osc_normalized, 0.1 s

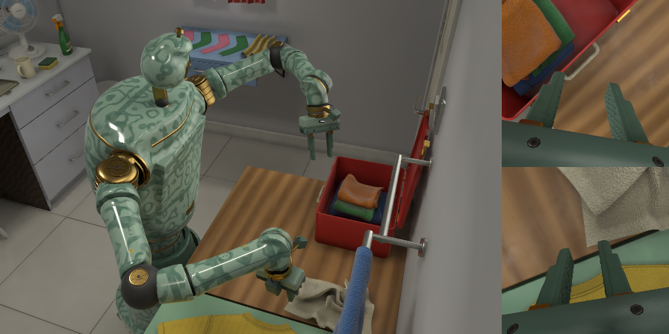R 559 -264 68, 7 19 -98, 98 -20 3, 27. L 550 158 208, 19 -31 -93, -84 -55 1, 44. Base. Camera 752 -948 1026, -29 74 -61, 94 34 -4

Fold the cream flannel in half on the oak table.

[0.007, 0.003, -0.022, 0.000, 0.009, -0.007, 0.50, -0.037, 0.015, 0.004, -0.018, -0.009, -0.080, 0.21, 0.000, 0.000, 0.000]
